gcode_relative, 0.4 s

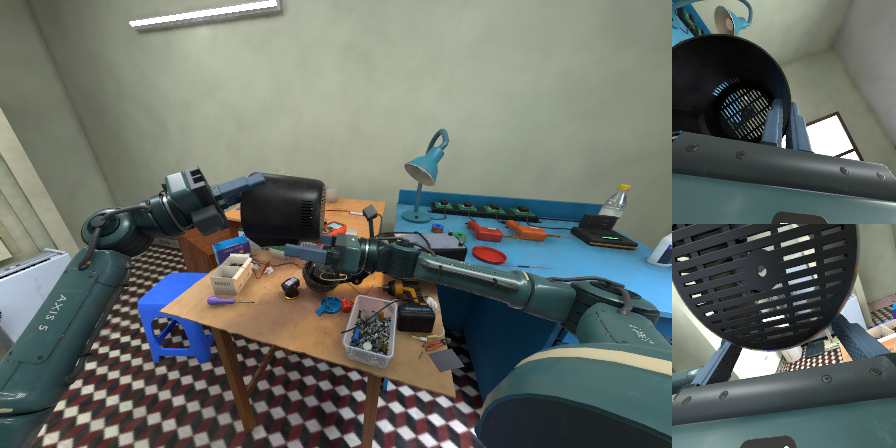R 492 -172 352, 56 82 14, 82 -51 -27, 110. L 518 -114 474, 0 -97 23, -49 20 85, 6. Camera 110 -45 575, 79 -44 -42, -49 -87 0

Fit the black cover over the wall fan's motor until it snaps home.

T1 G91 G1 X13.6 Y18.8 Z4.6
T2 G91 G1 X0.0 Y0.1 Z0.0 A0.0 B0.0 C0.0 S4.4
